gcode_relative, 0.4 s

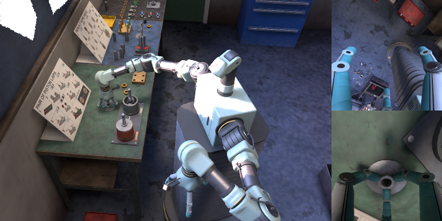R 526 -510 2, 0 0 -100, 8 100 0, 30, tips 0 -24 131, 20 11 131, -20 11 131. L 305 368 385, 0 0 -100, 72 -70 0, 142, tips 0 82 147, 71 -41 147, -71 -41 147. Base. Camera 533 850 1390, -19 -65 -73, -97 25 2

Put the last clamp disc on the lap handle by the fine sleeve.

T1 G91 G1 X-0.4 Y0.2 Z43.9 A0.0 B0.1 C1.3 S14.9
